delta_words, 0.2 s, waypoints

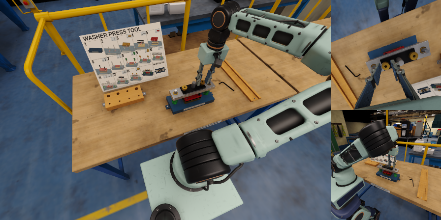R 184 478 474, -1 100 0, -96 -1 -26, 35. Base. Camera 627, 0 85 53, 100 0 0

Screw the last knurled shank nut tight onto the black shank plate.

R near 1 ccw 17 close 18 B500500500
